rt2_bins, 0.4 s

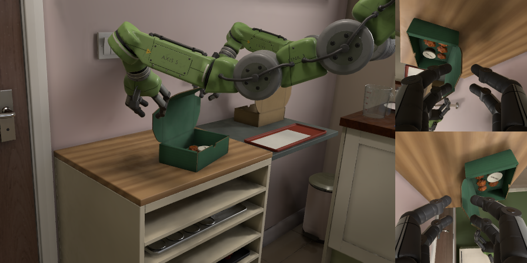R 668 -196 1048, 22 62 -76, -93 35 2, 29, tips 19 -22 146, 18 22 146, -18 23 146, -18 -23 146. L 678 116 1051, 16 -63 -76, 97 26 -1, 29, tips 19 23 147, 18 -23 147, -18 -23 147, -18 23 147. Base. Camera 73 1050 1327, 42 -86 -29, -89 -45 5

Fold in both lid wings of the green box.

0 128 129 127 128 128 128 196 128 128 128 128 128 128 128 128 128 128 128 128 129 128 127 128 128 128 196 128 128 128 128 128 128 128 128 128 128 128 128 128 128 128
